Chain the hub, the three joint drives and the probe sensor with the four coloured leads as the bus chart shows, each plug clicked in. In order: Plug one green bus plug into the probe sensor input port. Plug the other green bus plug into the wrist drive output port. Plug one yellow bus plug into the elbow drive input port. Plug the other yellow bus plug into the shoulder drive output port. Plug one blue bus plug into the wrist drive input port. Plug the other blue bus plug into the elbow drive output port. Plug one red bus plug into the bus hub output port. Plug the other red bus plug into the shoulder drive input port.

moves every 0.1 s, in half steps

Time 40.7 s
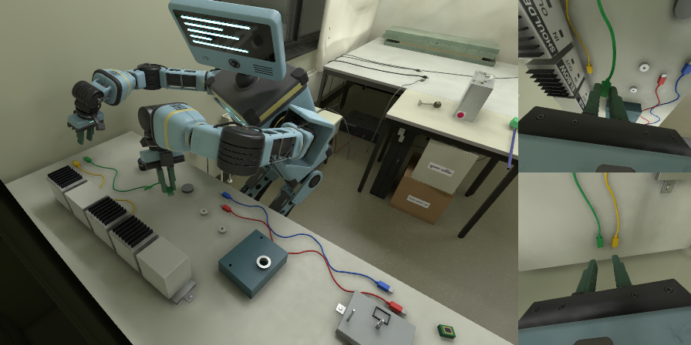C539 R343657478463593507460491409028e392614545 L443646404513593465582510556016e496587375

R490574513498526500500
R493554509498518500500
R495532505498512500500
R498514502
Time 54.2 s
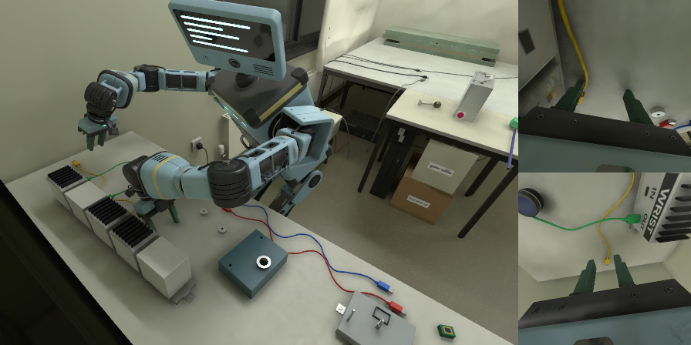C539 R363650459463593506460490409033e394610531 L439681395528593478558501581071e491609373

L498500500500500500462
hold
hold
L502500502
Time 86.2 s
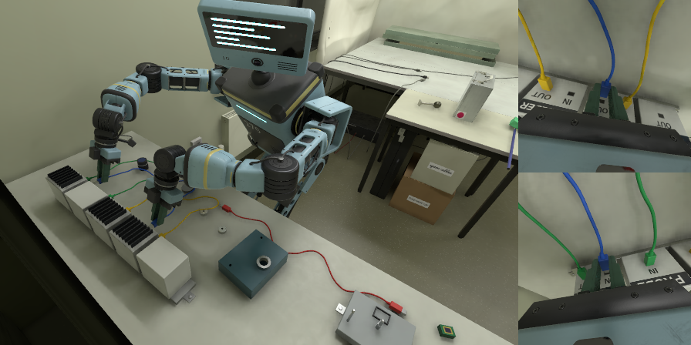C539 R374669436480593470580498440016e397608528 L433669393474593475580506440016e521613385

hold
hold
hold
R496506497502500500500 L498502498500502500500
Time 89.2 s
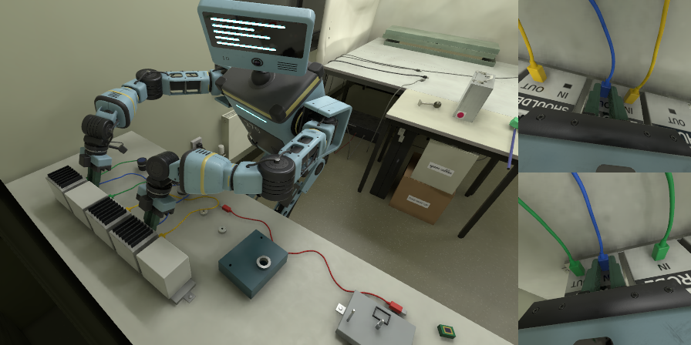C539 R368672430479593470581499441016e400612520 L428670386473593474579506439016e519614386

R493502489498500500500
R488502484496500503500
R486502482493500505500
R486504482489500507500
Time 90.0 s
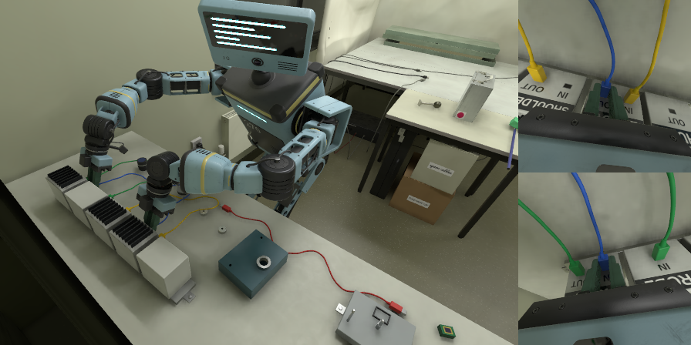C539 R368672430479593470581499441016e400612520 L428670386473593474579506439016e519614386

R502500500502500498500 L502500500502500500500
R502502500500500498500 L502500500
hold
hold
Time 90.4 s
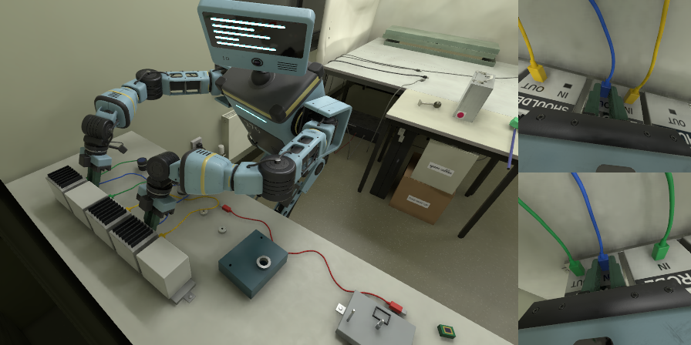C539 R368672430479593470581499441016e400612520 L428670386473593475579507439016e520614386

R502502500500500500511 L502500500500500498511
hold
hold
hold
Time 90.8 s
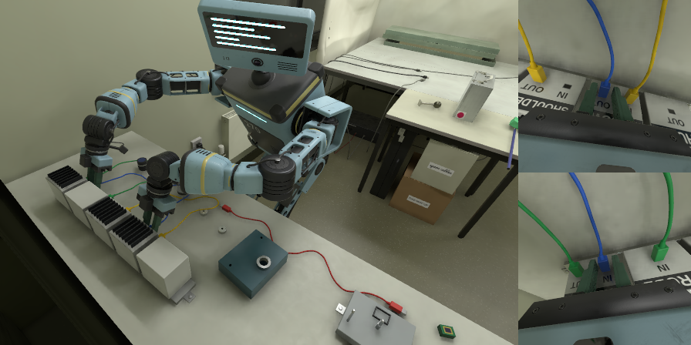C539 R368673430479593470581499441027e400612520 L429670386474593475579506439027e520614386

R500494502 L500496502
R501488504 L501488504
R505476507500500500506 L507476505500498500506
R511462511500504500500 L516462504500496500500
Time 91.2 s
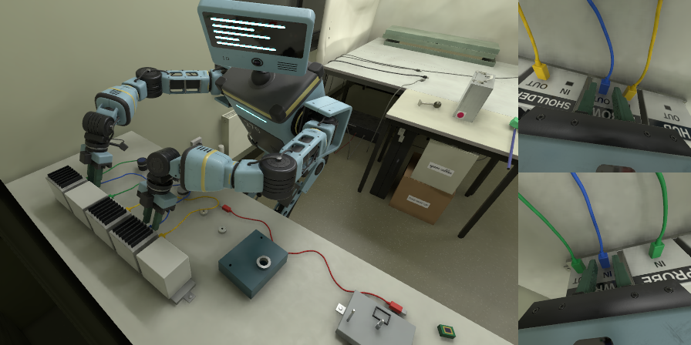C539 R369669431479593470581499441033e399611521 L430667387474593474580506440033e520613386

R521450513500510500500 L526448499500492502500
R528444514500516500500 L540438491500484502500
R537444511500524498500 L554440475500476500500
R541446507498532498500e507454505 L567448462502470500500
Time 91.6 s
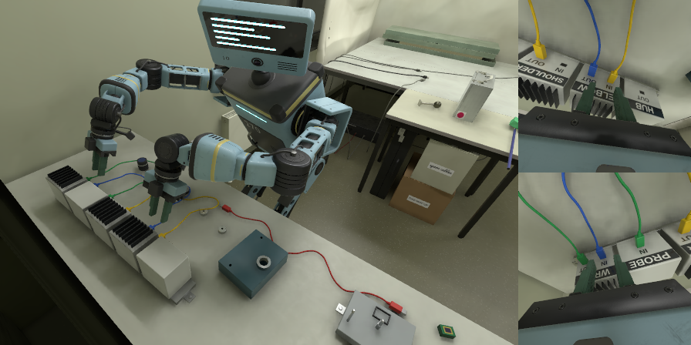C539 R376657434475593473571498429033e399604525 L440654383477593471587506452033e527606383

R548454506498536500500e510454499 L579462452502466500500
R552462507498538500500e511464495 L588476445500466500500
R554476507500538498500e509478491 L592486442500468498500e575490480
R556486507500538498500e510480485 L595492440502468498500e577492484
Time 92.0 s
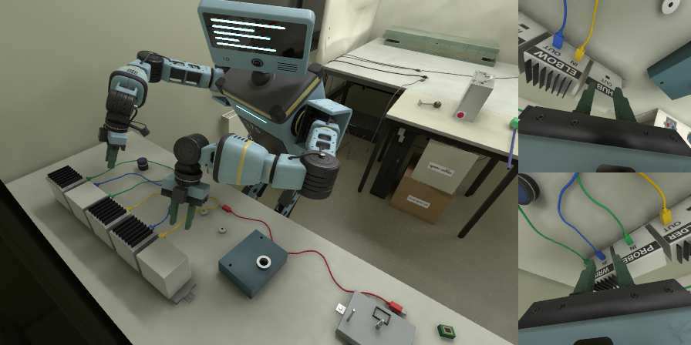C539 R387650435469593480548497412033e401596523 L459649371485593466597507475033e542603378

R559492508498538500500 L594496442502466500500e581496484
R559496508498538500500 L596498442500466500500
R559498508498538500500 L597496440500468500500
R559498508498538500500 L597496440500468500500
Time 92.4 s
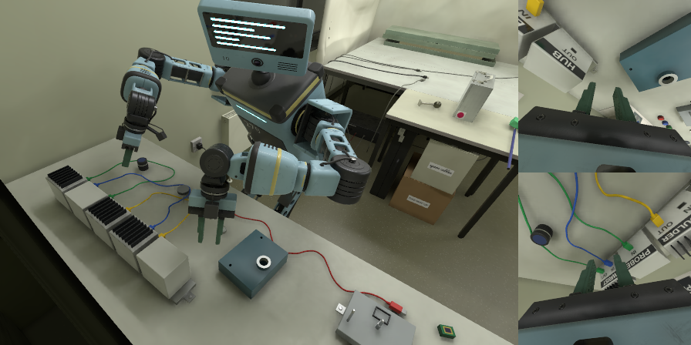C539 R398649437464592488524496403033e404592519 L478648360492593464600508497033e560604375

R561498508498538498500 L597496440500468500500
R561498508498538498500 L596496442500468500500
R561498510500538500500 L596498442500468498500
R561496510500538500500 L596496442500466498500
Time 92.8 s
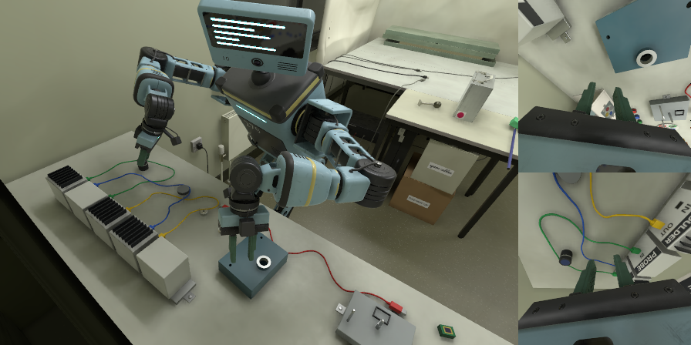C539 R413648439462592499491495400033e408589513 L502647345502593463597507525033e576606375

R561496508498538498500 L596496442500466500500
R561498508498538498500e524486471 L596496442500468500500e557502514
R561498510498538500500 L588498445500470500500
R561498510498538500500 L574496455500474500500
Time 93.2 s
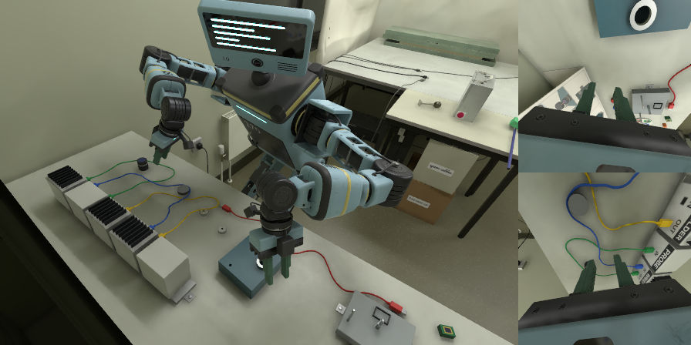C539 R425647441463593507467494406033e413586506 L520646334509593465589508545033e587607378

R561498508498538500500 L555498467500482500500
R561498508500538500500 L535498478500488500500
R561498508498538498500 L517500490
R561498508498538498500
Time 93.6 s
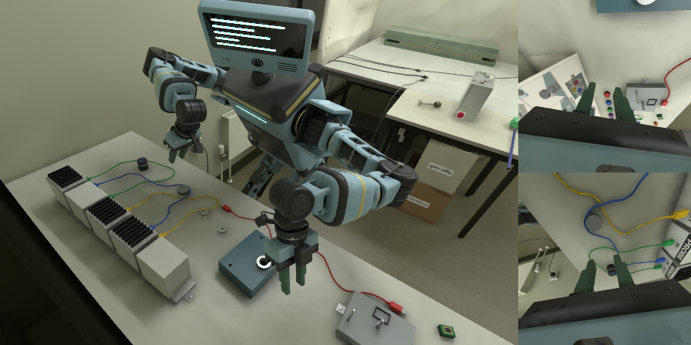C539 R441647443467593517438493422033e418585500 L529646329513593466584508554033e591608379

R561498508498538500500 L500500500
R561496508498536500500
R556498507498532500500e522490483
R544498506500526498500e522488485
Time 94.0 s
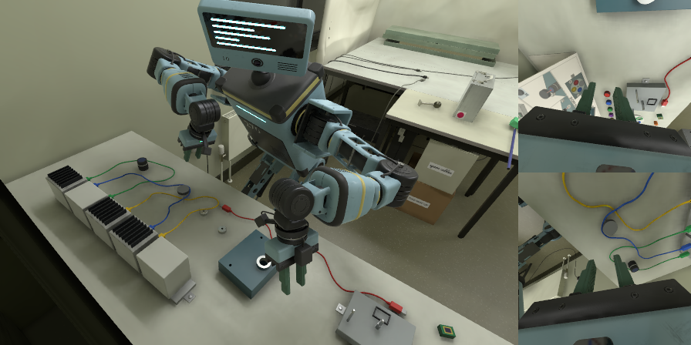C539 R453646445472593524420491440033e424584495 L529646329513593466584508554033e591608379

R528500504500518498500e513496490
R514500502500508500500
R504500501500502500500
hold
R500500500
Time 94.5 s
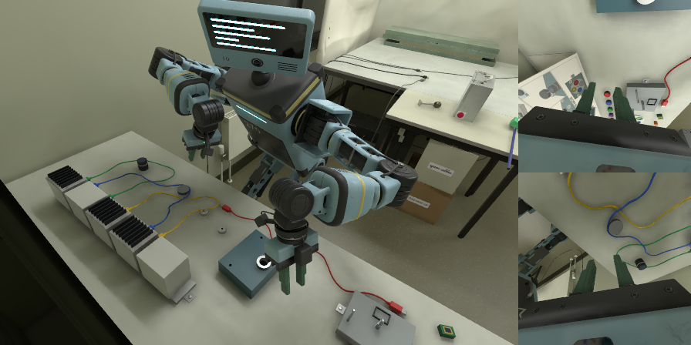C539 R456646445474593526417492445033e426583493 L528646329513593466584508554033e591608379

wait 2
B500500504
B500500516
B501500532
B501500547
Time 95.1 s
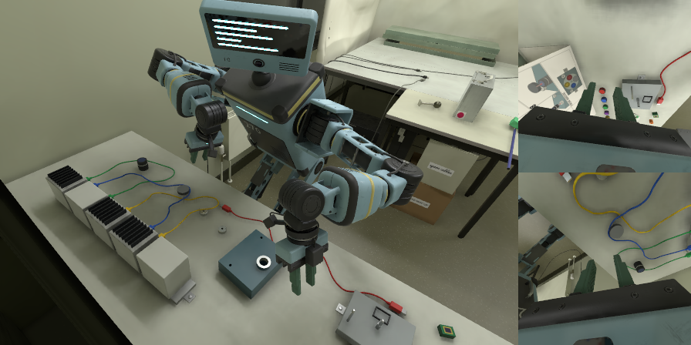C539 R459646442473593525419492441033e427583488 L537646329515593467581508558033e598608382

B501500558
B502500565
B502500567
B502500566
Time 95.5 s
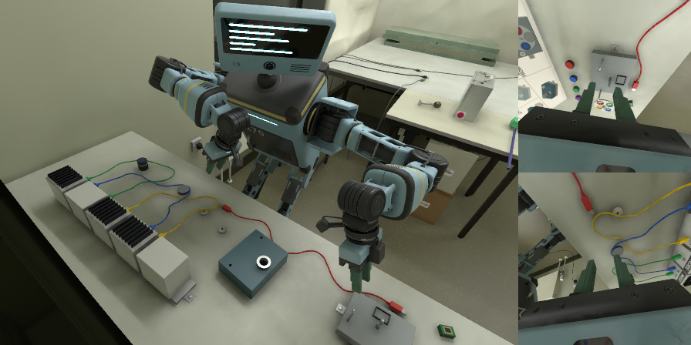C539 R475646428469593519432492427033e434583467 L573646332520593470569508572033e622608396

B501500559
B501500549
B501500535
B500500519
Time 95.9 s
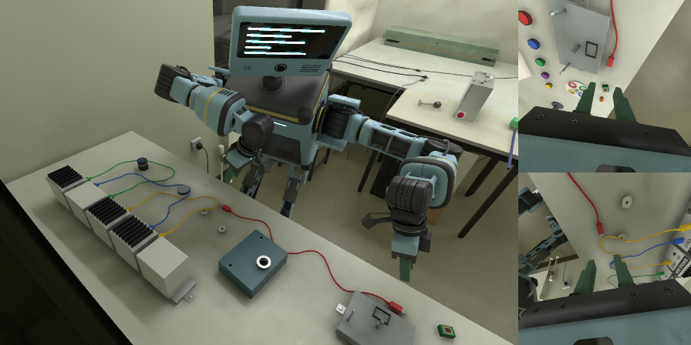C539 R489646420466593514444492417033e443583452 L600646340525593473557508582033e639608411

hold
hold
hold
hold
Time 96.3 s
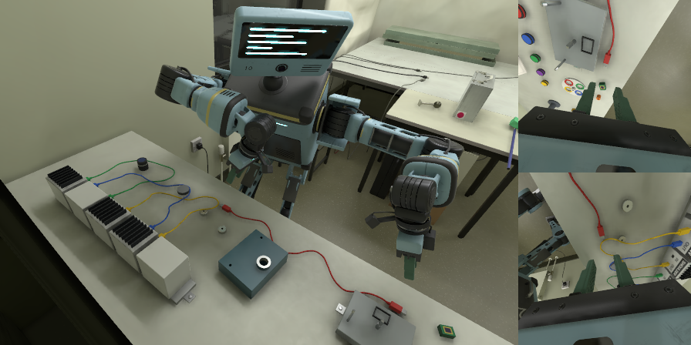C539 R489646420466593514445492417033e443583452 L602646341525593474556508582033e640608412

hold
hold
R500512500 L500512500
R500530500 L500530500
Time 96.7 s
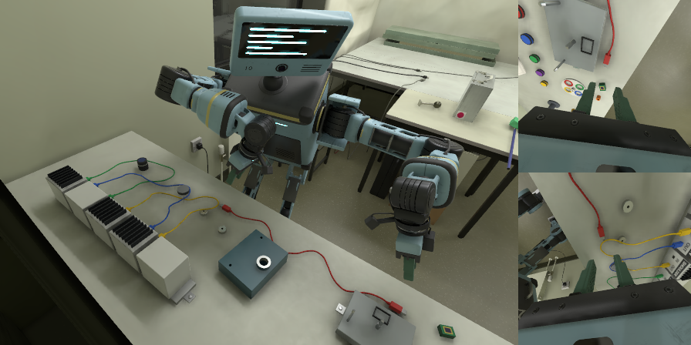C539 R489647419466593514445492417033e443584451 L602647341525593474556508582033e640609412

R500556500 L500554500
R500576500 L500574500
R500582500 L500580500
R500578500 L500572500
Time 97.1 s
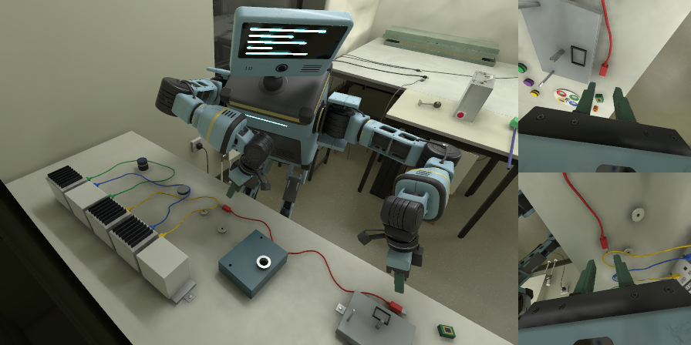C539 R489664420466593514445492417033e443591448 L602663341525593474556508582033e641613412

R500558500 L500550500
R500534502 L500528500
R500514500
hold
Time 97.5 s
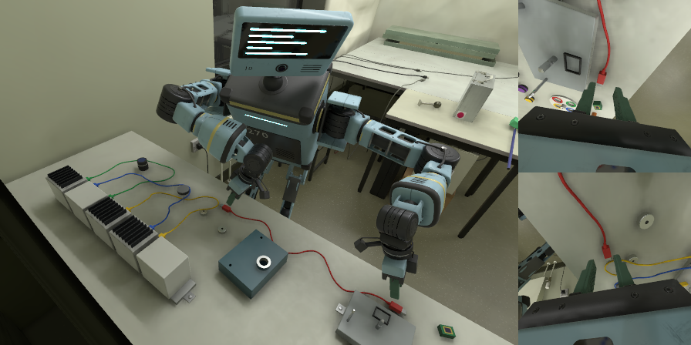C539 R489670420466593514445492417033e443596447 L602669341525593474556508582033e641615412

L500500500
hold
R500502502500502500497 L500502500500500500492
R494510501 L501510494
R488522500 L504522488498502500500
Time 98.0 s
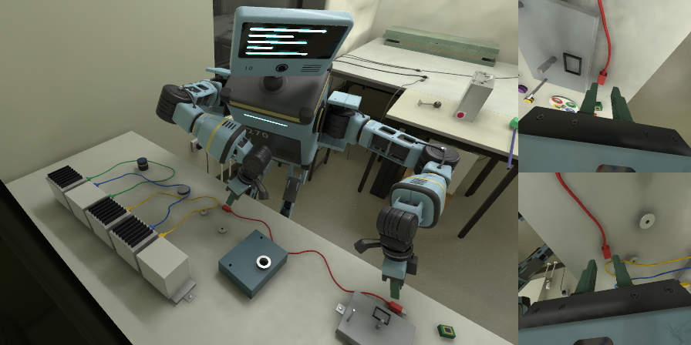C539 R489671420466593514444492417030e443597447 L602670340525593474556508582025e641615412

R482534502500502500500 L506536485
R479542503e486514502 L506542483500504500500
R481538506 L506540485e493504493
R487530504 L506532489
